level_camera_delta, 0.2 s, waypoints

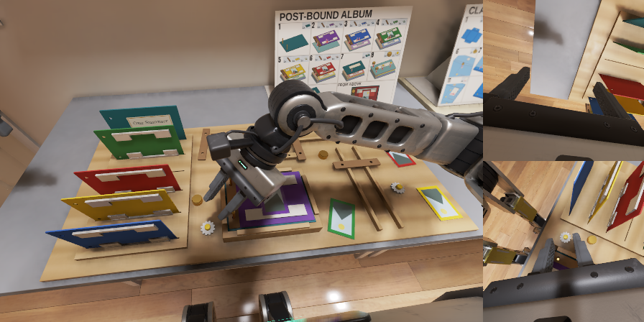R -42 338 168, -54 80 -26, -65 -19 74, 32. L -480 249 262, 0 100 0, 99 0 11, 110. Base. Head -7 52. Camera 464, 0 79 62, 100 0 0

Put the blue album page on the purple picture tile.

R469493487483528513500 L500500500 B500500500
